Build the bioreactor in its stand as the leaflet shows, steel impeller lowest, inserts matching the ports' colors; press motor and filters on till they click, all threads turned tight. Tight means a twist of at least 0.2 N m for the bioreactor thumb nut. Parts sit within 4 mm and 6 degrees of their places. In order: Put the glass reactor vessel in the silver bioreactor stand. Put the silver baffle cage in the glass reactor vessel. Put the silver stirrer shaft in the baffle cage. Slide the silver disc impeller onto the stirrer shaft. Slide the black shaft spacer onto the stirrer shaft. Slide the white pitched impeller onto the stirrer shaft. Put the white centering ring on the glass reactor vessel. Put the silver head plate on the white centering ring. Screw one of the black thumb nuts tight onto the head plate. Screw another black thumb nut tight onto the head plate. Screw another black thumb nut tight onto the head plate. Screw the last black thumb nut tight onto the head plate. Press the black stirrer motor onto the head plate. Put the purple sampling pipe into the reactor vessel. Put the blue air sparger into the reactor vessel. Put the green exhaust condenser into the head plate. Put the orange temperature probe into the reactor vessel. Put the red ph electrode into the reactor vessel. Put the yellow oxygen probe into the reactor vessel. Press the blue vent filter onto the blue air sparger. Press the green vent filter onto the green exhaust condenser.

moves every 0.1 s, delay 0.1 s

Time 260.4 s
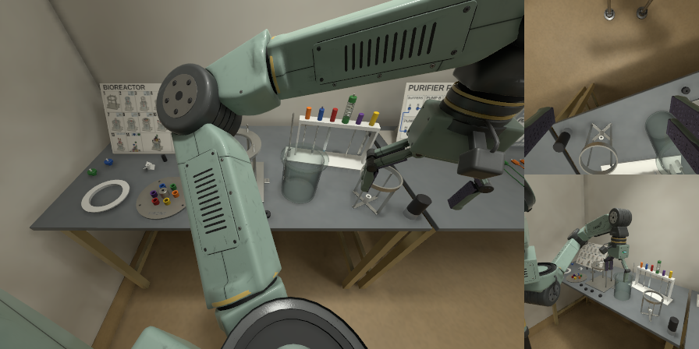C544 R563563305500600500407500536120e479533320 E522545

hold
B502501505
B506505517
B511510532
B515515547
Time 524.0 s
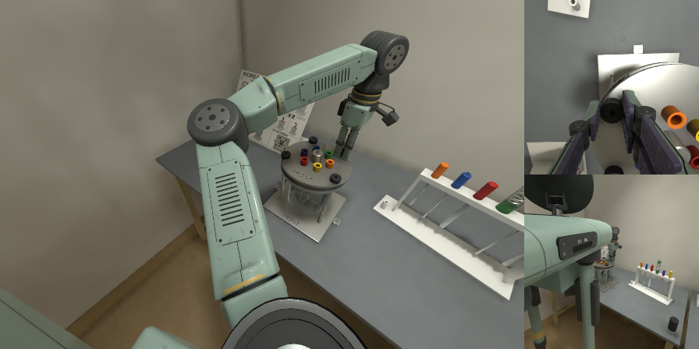C544 R561586365500600500428500431024e482550329 E522545

R500499500500555500500
R500499500500556500500e500500500
R500499500500557500500e500497499
R500499500500556500500
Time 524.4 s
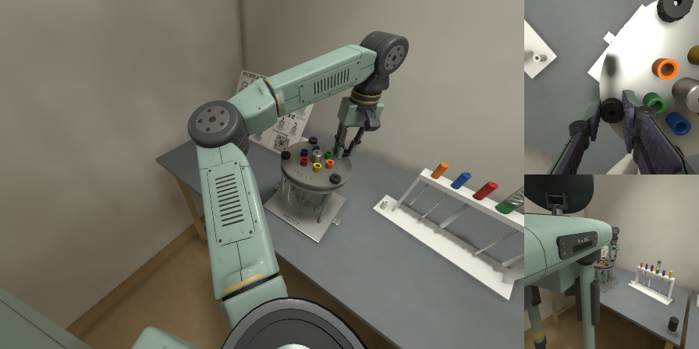C544 R561586365500600500400500508024e482550329 E522545

R500499500500551500510
R500499500500534500509
R500499500500515500500
hold
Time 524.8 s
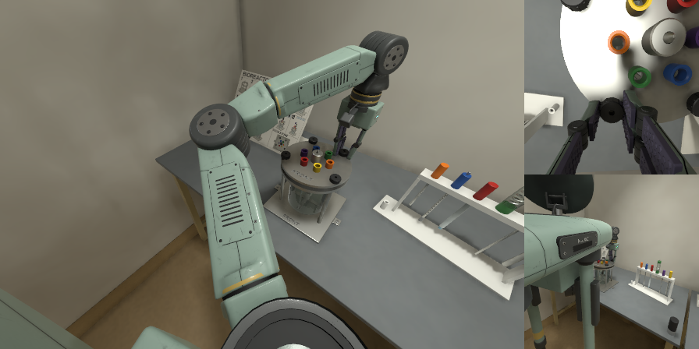C544 R561586365500600500429500570030e483552330 E522545

R500501500
hold
hold
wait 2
R500500500500477500500
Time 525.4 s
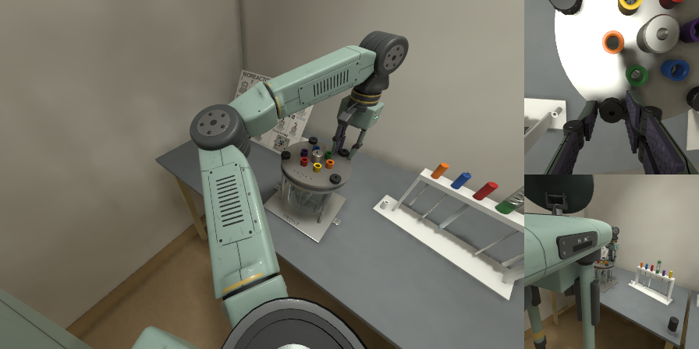C544 R561586365500600500431500573033e483552330 E522545

R500500500500454500500
R500500500500445500500
R500500500500444500500
R500499500500445500500e499484493
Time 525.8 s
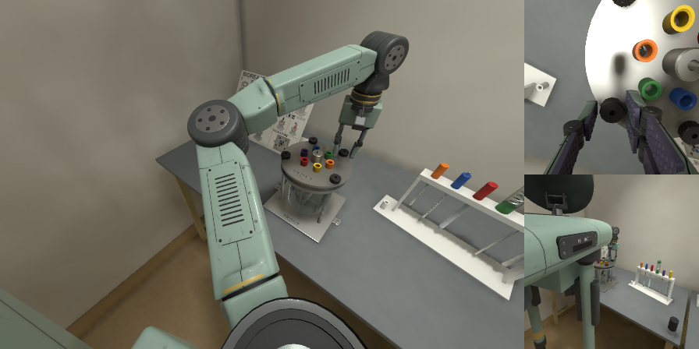C544 R561586365500600500404500526033e482549329 E522545

R500500500500444500500
R500500500500445500500
R500500500500445500500
R500500500500443500500e499492496
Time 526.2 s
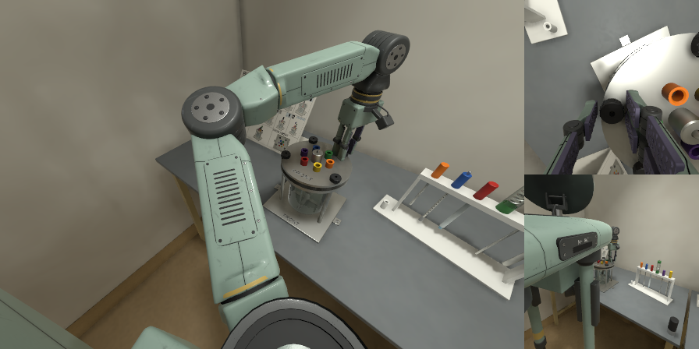C544 R561586365500600500415500447033e482542326 E522545

R500499500500445500500e499498499
R500500501500444499500e499498499
R500500501500444500500e499502500
R500500500500443500500
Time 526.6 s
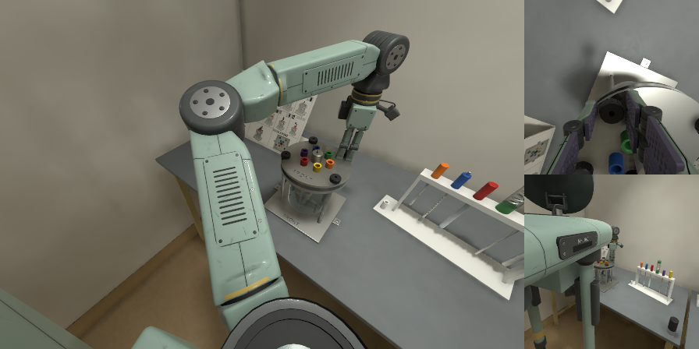C544 R561586365500600500483500402033e482540325 E522545

R500500500500446500500e499501500
R499499500500445500500e499501500
R500500500500445500500e500501501
R500500500500445500500e500500500
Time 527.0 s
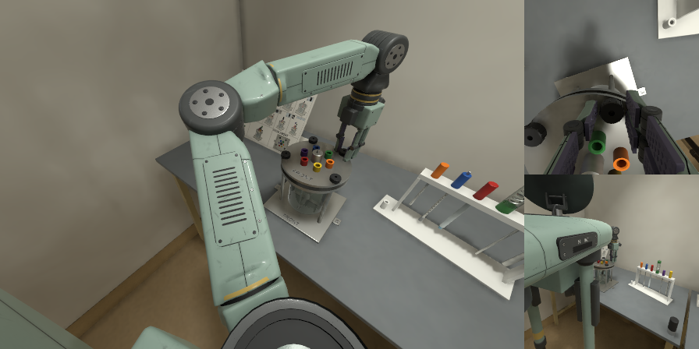C544 R561586365500600500562500422033e482540325 E522545

R500500499500445500500e500498499
R500500500500444500500e500501501
R500500500500444500500
R500501500500444500500e500502501
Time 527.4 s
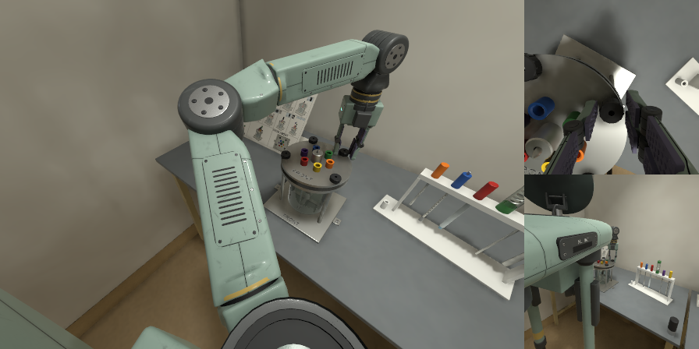C544 R561586365500600500600500493033e482540325 E522545

R500500500500444501500
R500500500500445500500e500501500
R500499500500445500500e500502501
R500500500500445500500
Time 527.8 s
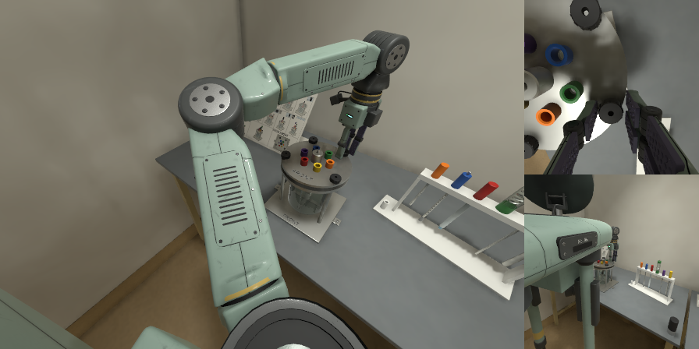C544 R561586365500600500571500570033e482540325 E522545

R500500500500448500482
R500500500500465500500
R500500500500487500500
R500500500500496500500
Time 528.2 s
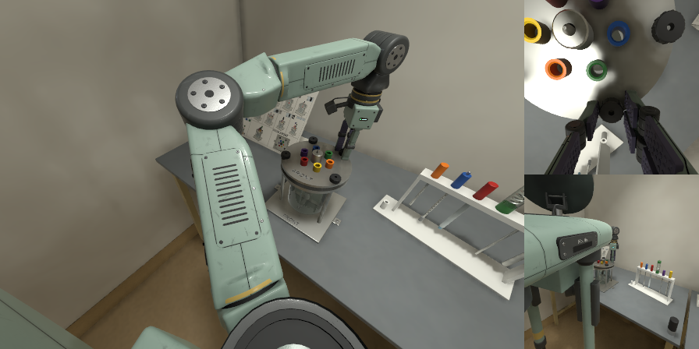C544 R561586365500600500509500600027e482536323 E522545

hold
hold
R500500501500524500500
R500500501500547500500e498517508
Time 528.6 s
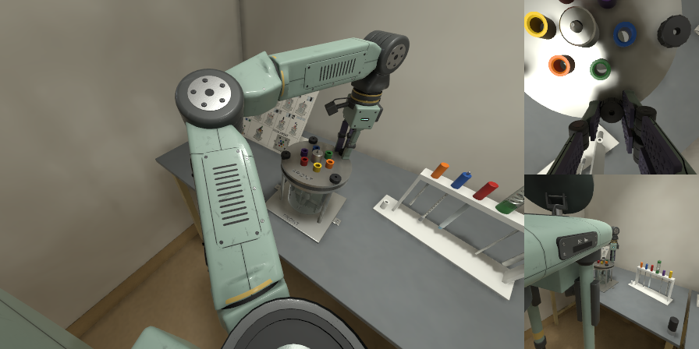C544 R561586365500600500505500600025e482536323 E522545

R500500501500555500500
R500500501500556500500
R500500501500555500500
R500500501500555500500
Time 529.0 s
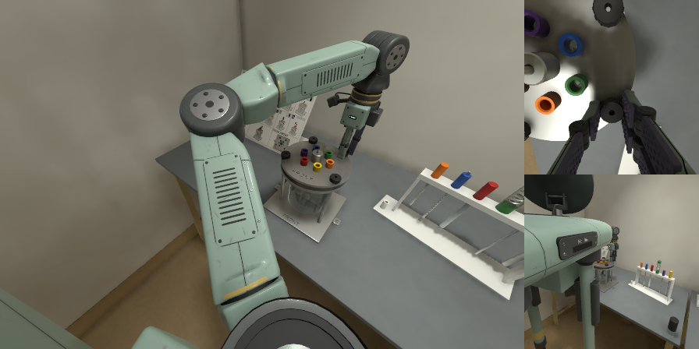C544 R561586365500600500573500568024e482542326 E522545

R500500501500556500500
R500500501500556500500
R501500501500556500500
R501500501500555500500e502503502
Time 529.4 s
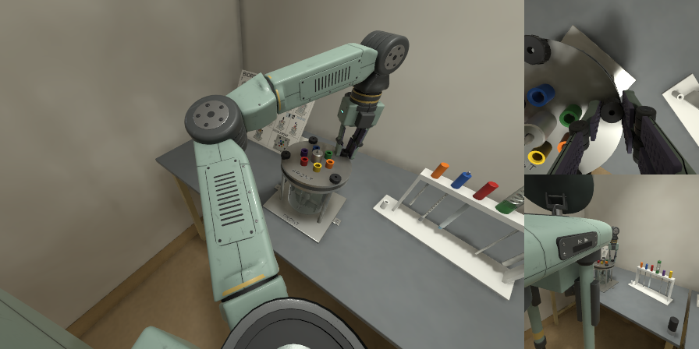C544 R561586365500600500600500492024e482548328 E522545

R501500501500556500500
R501500501500557500500
R501500501500556500500e500497499
R501500500500556500500
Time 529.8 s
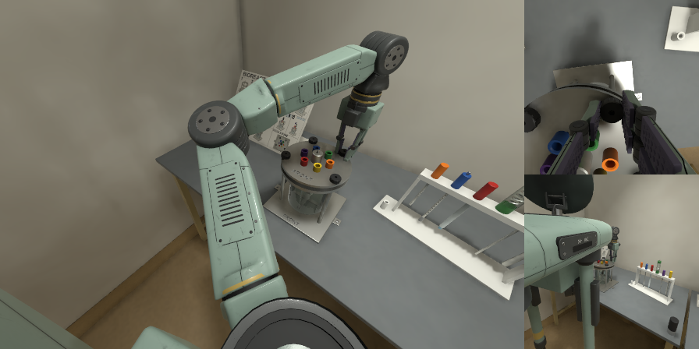C544 R561586365500600500561500421024e483551329 E522545

R501500500500556500500e501503501
R501500500500556500500e500497499
R501500500500556500500
R501500500500556500500e500504501
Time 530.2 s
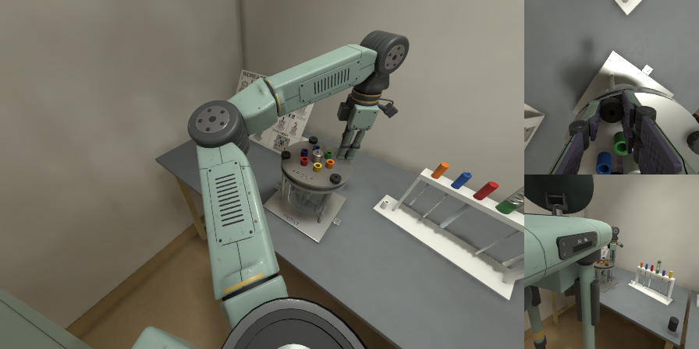C544 R561586365500600500482500402024e482550329 E522545

R501500500500555500500e500496498
R501500500500556500500
R500500500500555500500e501504502
R500500500500555500500e500497499
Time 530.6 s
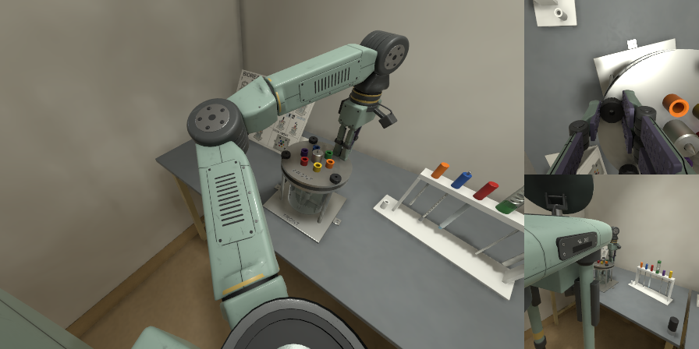C544 R561586365500600500415500447024e482550329 E522545

R500500500500556500500e500496499
R500500500500554500500
R500500500500498500500
hold
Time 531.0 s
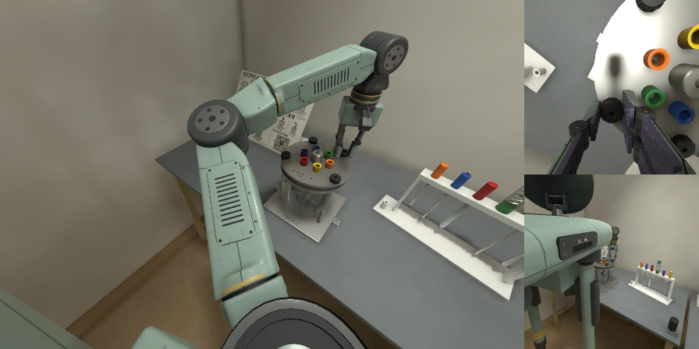C544 R561586365500600500401500516024e482550329 E522545

hold
hold
R500500500500499500500
hold
R500500500500508500500
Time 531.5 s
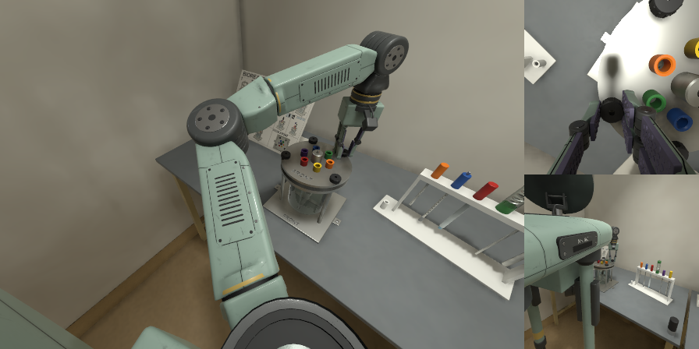C544 R561586365500600500400500504024e482549329 E522545

R500499500500520500500
R500499500500526500500
R500499500500525500500e500495498
R500499500500518500500e499490496
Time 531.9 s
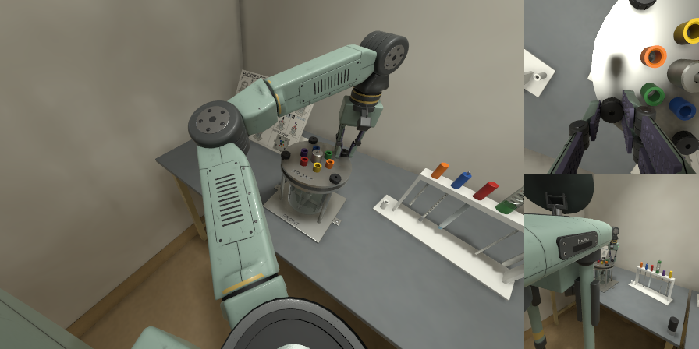C544 R561586365500600500404500527024e482551329 E522545

hold
hold
R500499501500501500510
R500499501500501500509
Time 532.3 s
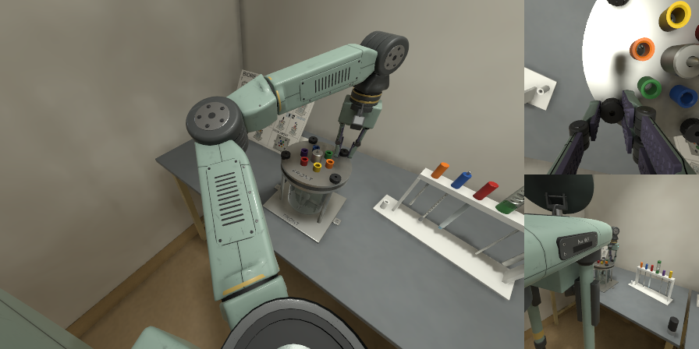C544 R561586365500600500409500541024e482548328 E522545

hold
hold
hold
R500496500
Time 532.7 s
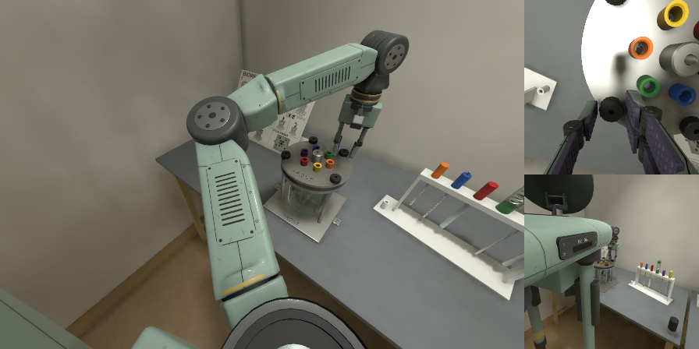C544 R561586365500600500409500541033e482548328 E522545

R500491499
R500484499
R500477498500500500525
R505478491
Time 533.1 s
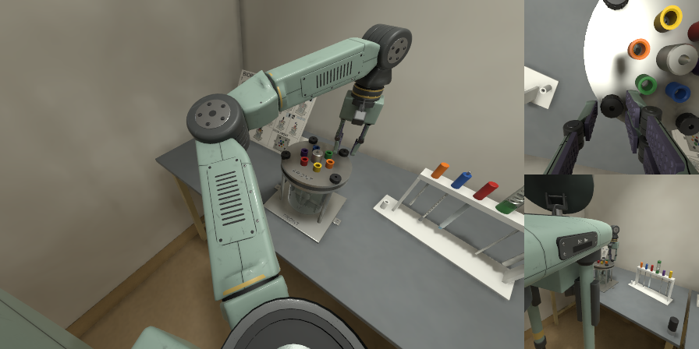C544 R561582365500600500409500541033e483546328 E522545

R511484481
R517492470
R522497461
R524503456
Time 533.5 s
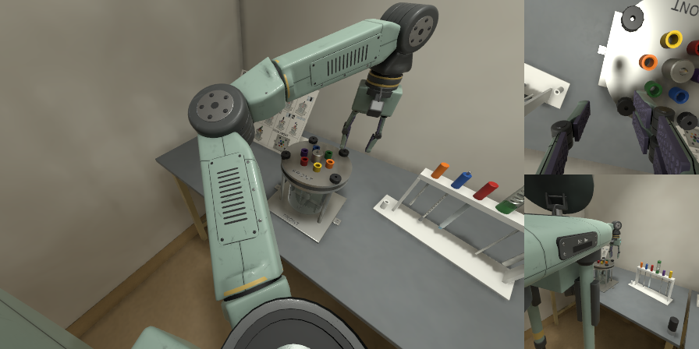C544 R566575357500600500409500542055e486542327 E522545

R525506454
R526507454e513492499
R526508453
R525509454
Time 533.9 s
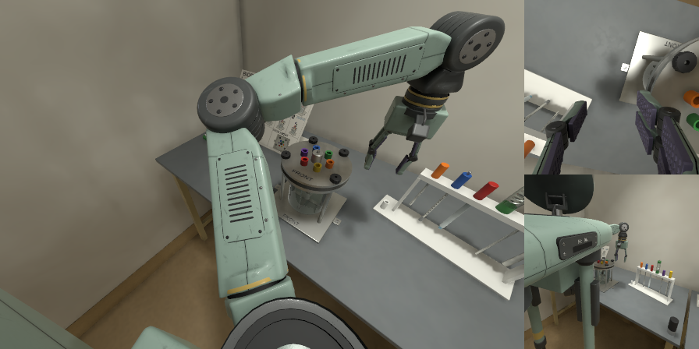C544 R577577338500600500409500541058e490539327 E522545

R526510453
R526509454e528505506
R526509454e532510508
R526510454
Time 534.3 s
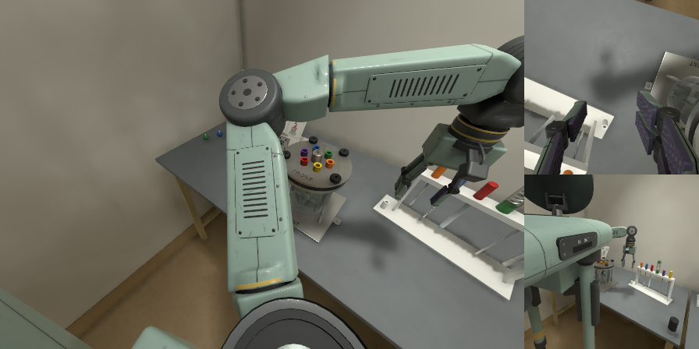C544 R588581318500600500409499541058e501538328 E522545

R526510454e535501500
R525508455e539509502
R525508455e541508499
R526510453e541500493
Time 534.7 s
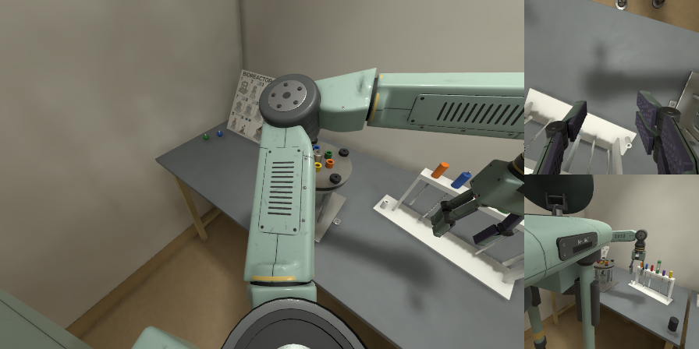C544 R599585298500600500409499541058e517540329 E522545

R526509454e541500490
R525508455e545510491
R525509456e544510489
R525510455
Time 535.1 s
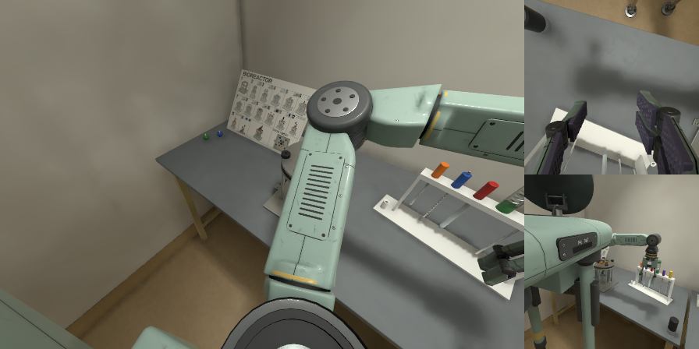C544 R611589277499600500409499541058e536542325 E522545

R525510453
R526510454500501499500
R526510455
R525512456
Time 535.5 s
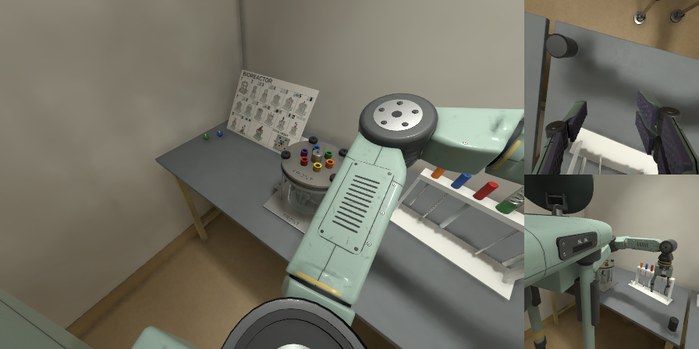C544 R622593257499600500409499542058e555542316 E522545

R524515456
R521518462
R518520469
R512518480
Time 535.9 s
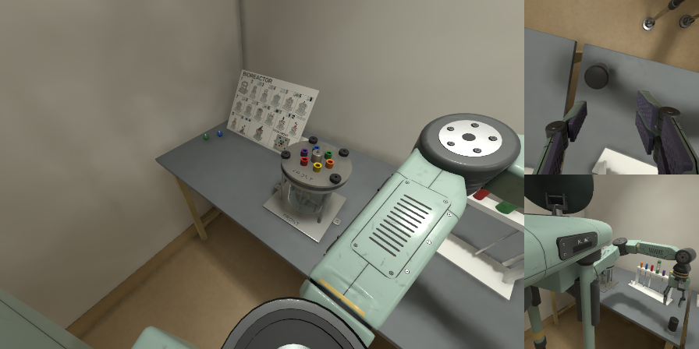C544 R631599241499600501409499542058e570544304 E522545

R505514492
R501508499
R500503501
hold
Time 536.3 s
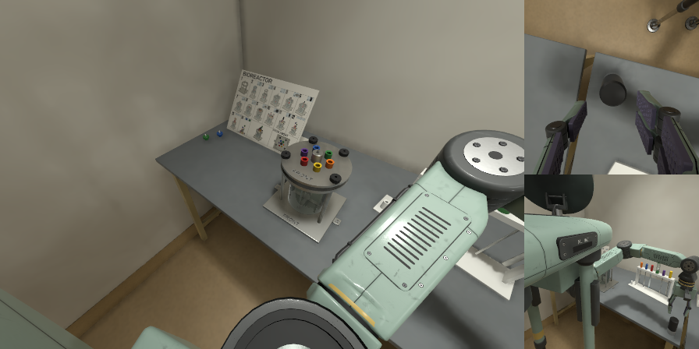C544 R636606233500600500409500542058e575547300 E522545

hold
R499504500
R499508499
R498515499
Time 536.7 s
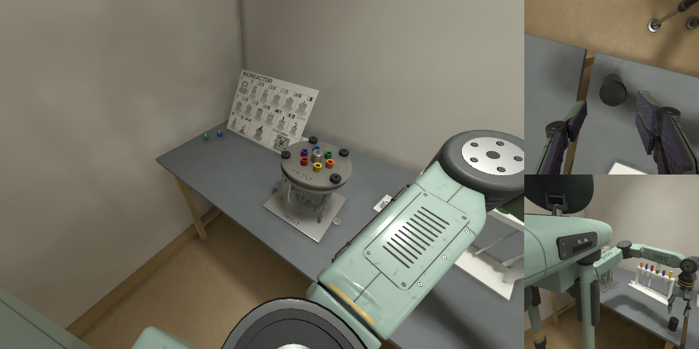C544 R635607233500600500409500542058e575547301 E522545

R498520498
R498523499
R499524500499501500500
R500522500
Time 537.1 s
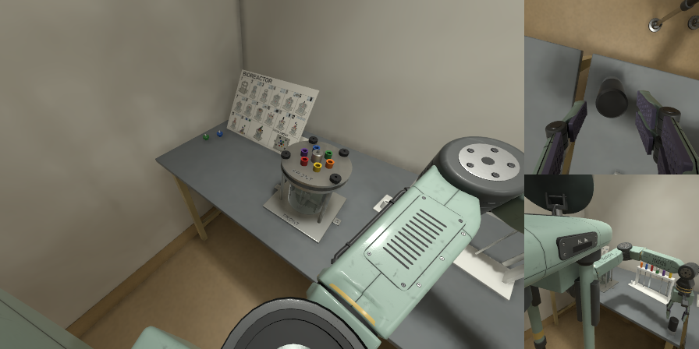C544 R635615233500600500409500542058e576551301 E522545

R500518500500500500500
R500513499
R500509500
hold
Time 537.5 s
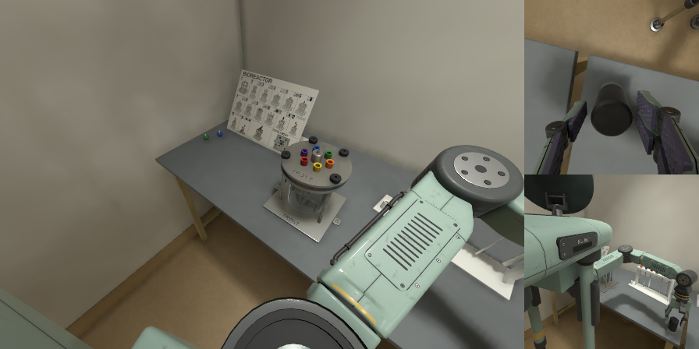C544 R635623233500600500410500543058e577555302 E522545

hold
R500500500500500500460
R500500500500500500460
R500500500500500500460
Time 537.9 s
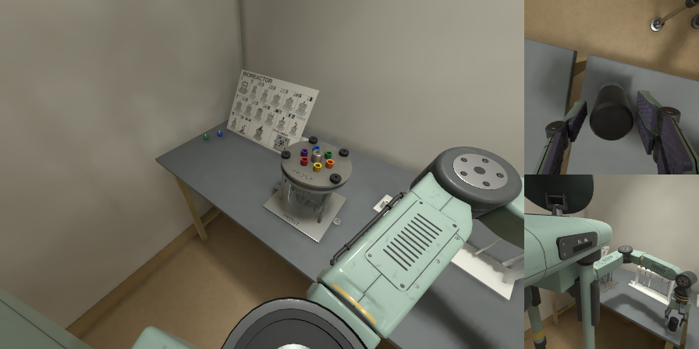C544 R635624233500600500410500543057e577555302 E522545

R500500500500500500460
R500500500500500500460
R500500500500500500490
R500500500500500500490
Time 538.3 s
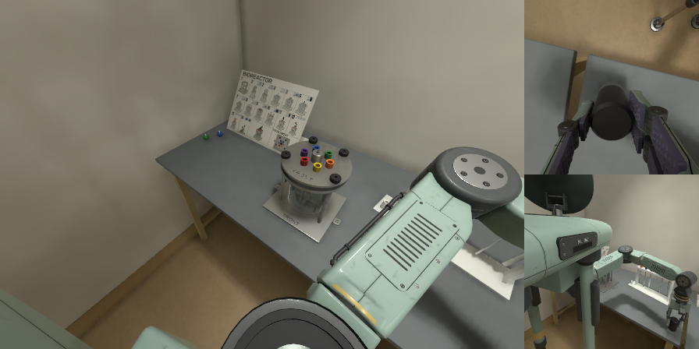C544 R635624233500600500410500543041e577555302 E522545

R500500500500500500490
hold
hold
R500494500
